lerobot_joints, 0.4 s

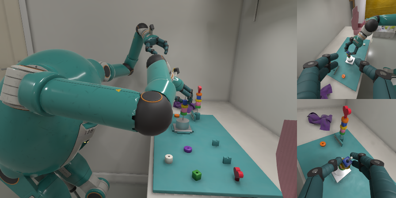R joints 106 37 -56 113 -128 77 -59, 519 119 156, 52 51 -69, 83 -49 26, 20, tips 0 -19 146, 12 17 146, -12 20 147. L joints 38 85 50 119 -58 84 -106, 396 279 364, 51 -68 -52, -86 -46 -23, 40, tips 0 29 146, 12 -28 147, -12 -28 147. Torso joints 369. Base. Camera 441 -626 362, -11 96 -27, 99 12 2
{"right_j1.pos": 105.6, "right_j2.pos": 36.7, "right_j3.pos": -56.5, "right_j4.pos": 113.4, "right_j5.pos": -127.5, "right_j6.pos": 77.4, "right_j7.pos": -58.5, "right_grip.pos": 16, "right_thumb_x.pos": 0.0, "right_thumb_y.pos": -19.2, "right_thumb_z.pos": 145.9, "right_index_x.pos": 11.5, "right_index_y.pos": 16.8, "right_index_z.pos": 146.3, "right_middle_x.pos": -11.5, "right_middle_y.pos": 19.9, "right_middle_z.pos": 147.0, "left_j1.pos": 37.6, "left_j2.pos": 85.4, "left_j3.pos": 49.9, "left_j4.pos": 118.6, "left_j5.pos": -58.2, "left_j6.pos": 84.4, "left_j7.pos": -106.5, "left_grip.pos": 32, "left_thumb_x.pos": 0.0, "left_thumb_y.pos": 29.2, "left_thumb_z.pos": 145.5, "left_index_x.pos": 11.5, "left_index_y.pos": -27.7, "left_index_z.pos": 146.7, "left_middle_x.pos": -11.5, "left_middle_y.pos": -28.3, "left_middle_z.pos": 146.7, "t1.pos": 369.2, "forward.pos": 0.0, "left.pos": 0.0, "turn_left.pos": 0.0}

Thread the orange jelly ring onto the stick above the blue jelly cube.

{"right_j1.pos": 107.5, "right_j2.pos": 39.9, "right_j3.pos": -53.3, "right_j4.pos": 119.2, "right_j5.pos": -123.4, "right_j6.pos": 81.4, "right_j7.pos": -56.2, "right_grip.pos": 28, "right_thumb_x.pos": 0.0, "right_thumb_y.pos": -24.9, "right_thumb_z.pos": 145.0, "right_index_x.pos": 11.5, "right_index_y.pos": 23.5, "right_index_z.pos": 146.3, "right_middle_x.pos": -11.5, "right_middle_y.pos": 23.2, "right_middle_z.pos": 146.0, "left_j1.pos": 37.6, "left_j2.pos": 85.4, "left_j3.pos": 49.9, "left_j4.pos": 118.6, "left_j5.pos": -58.2, "left_j6.pos": 84.4, "left_j7.pos": -106.5, "left_grip.pos": 32, "left_thumb_x.pos": 0.0, "left_thumb_y.pos": 29.0, "left_thumb_z.pos": 145.5, "left_index_x.pos": 11.5, "left_index_y.pos": -27.6, "left_index_z.pos": 146.7, "left_middle_x.pos": -11.5, "left_middle_y.pos": -28.1, "left_middle_z.pos": 146.7, "t1.pos": 369.2, "forward.pos": 0.0, "left.pos": 0.0, "turn_left.pos": 0.0}
